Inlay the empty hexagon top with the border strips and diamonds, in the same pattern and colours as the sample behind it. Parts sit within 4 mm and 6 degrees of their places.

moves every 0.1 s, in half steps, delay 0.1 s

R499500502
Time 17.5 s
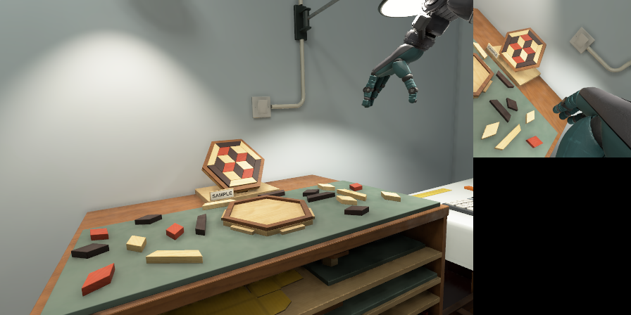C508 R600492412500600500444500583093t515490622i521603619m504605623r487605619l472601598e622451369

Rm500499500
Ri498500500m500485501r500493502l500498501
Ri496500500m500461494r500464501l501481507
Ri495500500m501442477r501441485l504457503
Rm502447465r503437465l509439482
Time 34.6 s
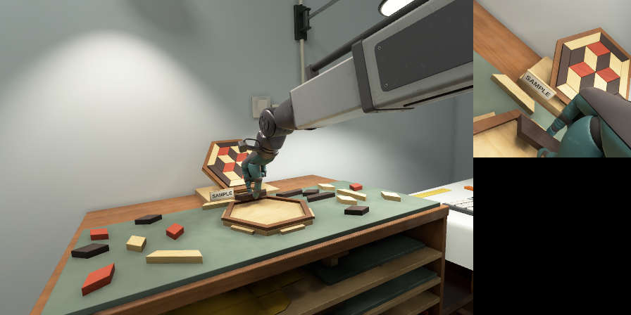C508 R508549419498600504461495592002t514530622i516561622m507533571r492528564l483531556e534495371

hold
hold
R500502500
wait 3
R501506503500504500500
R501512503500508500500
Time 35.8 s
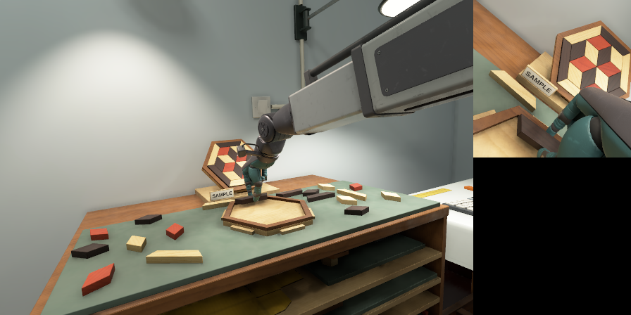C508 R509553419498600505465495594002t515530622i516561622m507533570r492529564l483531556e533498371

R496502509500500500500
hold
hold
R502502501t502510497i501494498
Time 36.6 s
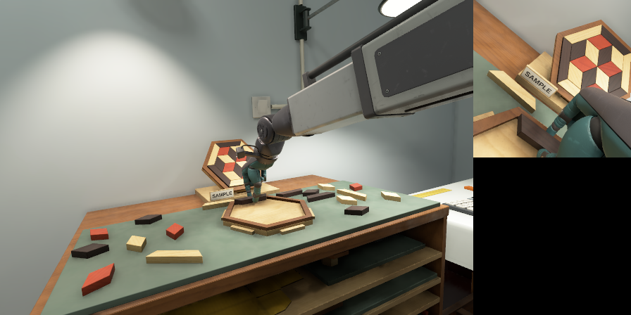C508 R508553420498600505465495594004t515529622i516562622m507533570r493529564l483531556e533498371

R499500502t500499500i500501500r500500499
R499486502t500497500i499503501
R495470502t500493500i499509501m500500504r500500503l500500503
R473470504500502500500t500491500i499512501m500501507l500500508
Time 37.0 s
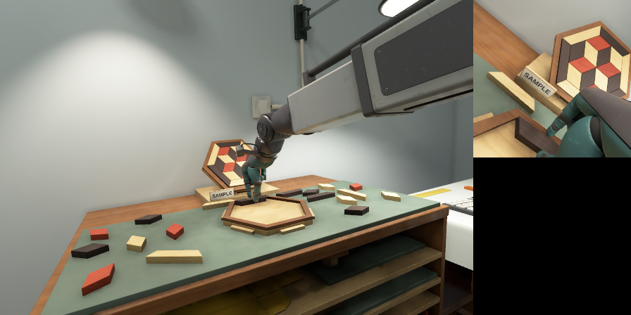C508 R508551420498600505465495594007t514526622i516564622m507533570r493529564l483531556e533497371

R443480507t501492500i500511501m500502512r499501509l500500507
R420492511500504500500t501496500m500502508r499501506l500501509
R413500513500504500500t501500500m500502506r499501504
R422506512m500501503r500501503l500501505
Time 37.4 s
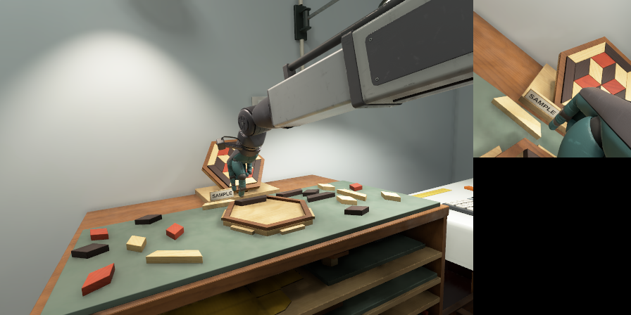C508 R496548421498600505468495594022t515518622i515575623m507534581r492529572l482531565e523494373

R441510509500502500500m499501503r500501503l500502505
R464510505m499501505r500501503l500501502
R483508504m500501503r499501503l500501502
R495504502m500501503l500501502
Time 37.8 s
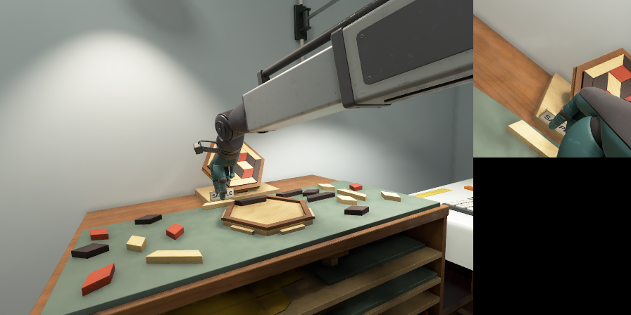C508 R485550423499600505469495595022t515519622i515576623m506536585r492531577l482532569e511495375

hold
hold
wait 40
R500502500
R500510500
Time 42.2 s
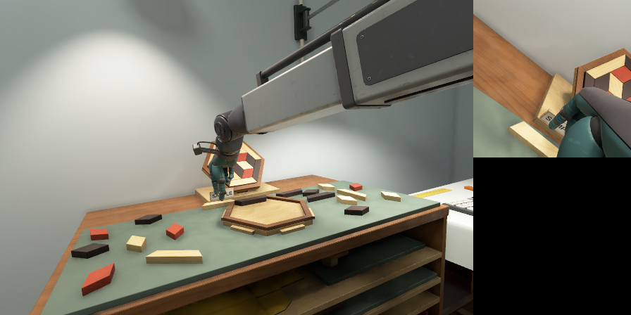C508 R484550423498600505469495595022t515519622i515576623m506536587r491531579l481533570e511496375

R500516500
R500516500
R502512501
R502514501
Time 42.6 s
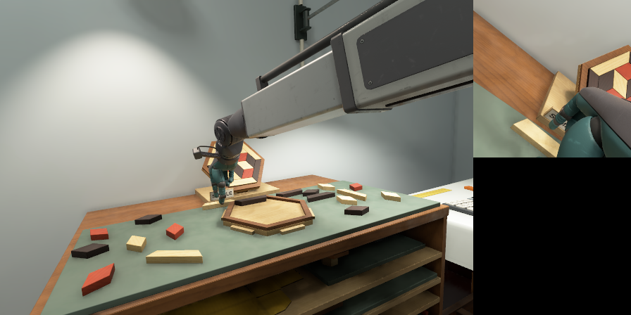C508 R484552423498600505469495595022t515519622i515576623m506536587r491531579l481533570e511498375

R502516501
R499520502
R499520502
R500514500
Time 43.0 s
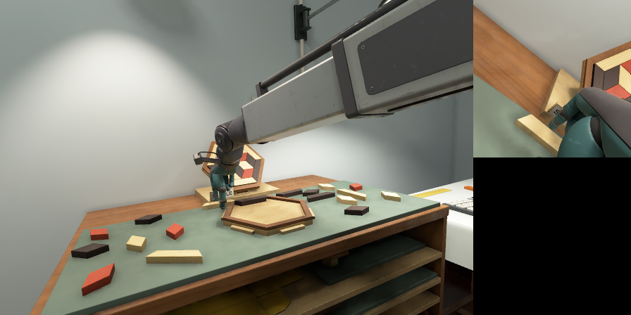C508 R484556423498600505469495595022t515519622i515576623m506536587r491531579l481533570e511501375

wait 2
R501504503
hold
Rt499499500
hold
Rt499503500i500489499
R502502501t499506500i500488499
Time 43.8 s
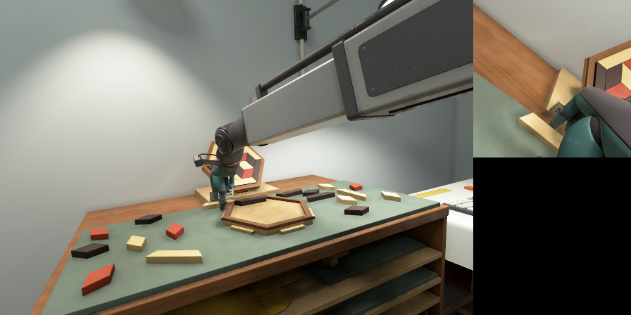C508 R484557423498600504469495595022t515519622i515576623m506536587r491531579l481533570e510502376

Rt500510500
Rt500512500i501494499
Rt500511500i500499500
Rt500511500
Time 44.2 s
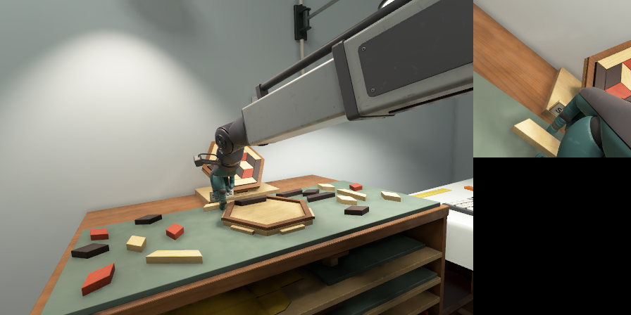C508 R484557422498600504469495595012t515523622i515565622m506536587r491531579l481533570e511502375

Rt500506500i500498500
R499504504t500501499i500498500
Rt500505498l501500500
Rt501511496i501495499m500499498r500499497l501499498
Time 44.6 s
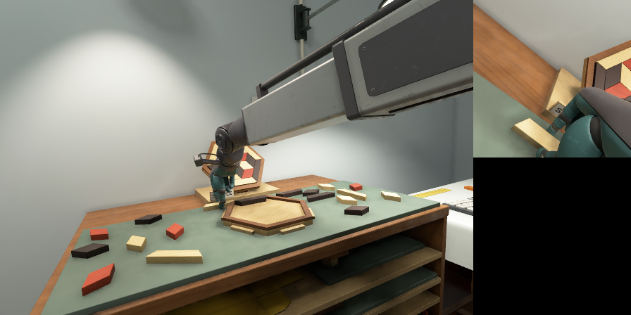C508 R484557423498600504469495595006t515529623i516564622m506536587r491531579l481533570e511502375

R499498502t501516495i501491498m500498496r501499496l502499496
R501488503502496501500t502515495i502490498
R506472500502484501500i502488497m500498496r500499496l502500496
R516454498500468500500t501511496i502487497m500498496r500499496l501499496
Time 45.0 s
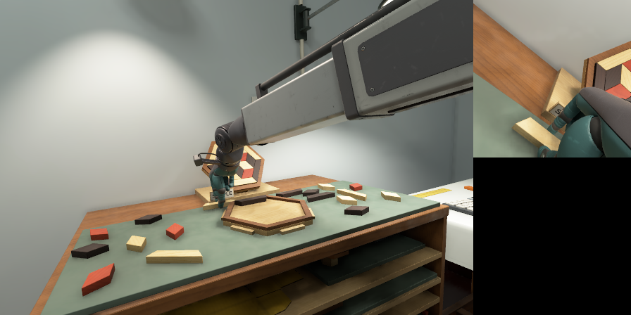C508 R484556423498600505468495594002t515533622i515564623m506535584r492531576l483532567e511501375

R523454496498452499500t501511497m500498496r500499496
R527472496498436499500m501499496r500499496l501499496
R536488497499428502500m501499496r500499496l501500496
R552492495499426502500m500499496r500499496l501500496
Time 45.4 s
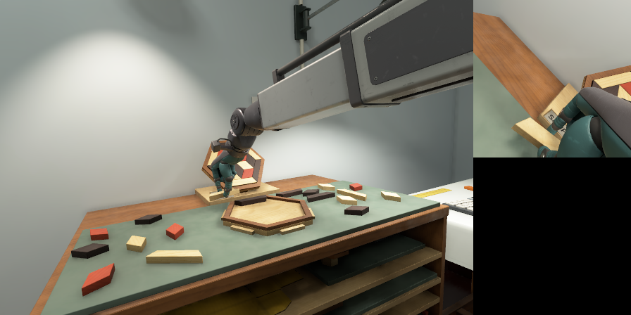C508 R487549422498600504444495583001t515532622i516564622m506533580r492530572l483531563e521494379

R564494491499424502500m500499496r500499496
R566496490499424502500m500499496r500499496l500500498
R566500490499424502500
R566500490497424501500t502512496m500500497r500500496l500501499
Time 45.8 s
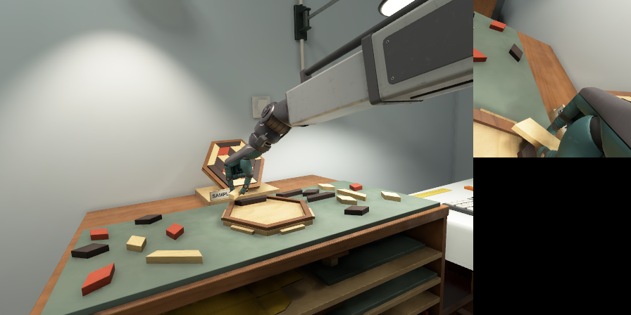C508 R500547420495600503407495536001t515532622i516564622m507532575r492528568l484531558e538494389

R566500490498424499500
R566500490498426499500
R566502490496426499500m500501498r500501498
R565502489496424499500
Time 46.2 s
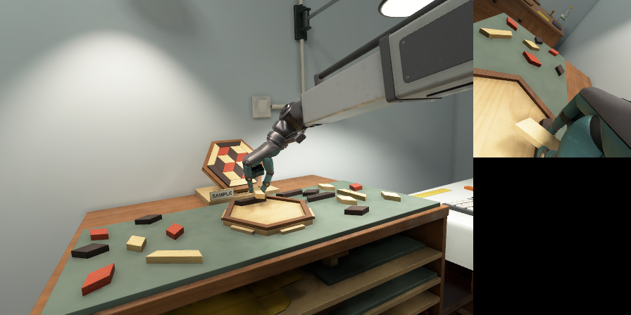C508 R513547417494600500402494483001t515532622i516564622m507532572r492528565l483531557e549494402

R559504491497430497500
R545504494497440497500
R531504497496456499500
R518504499498472499500
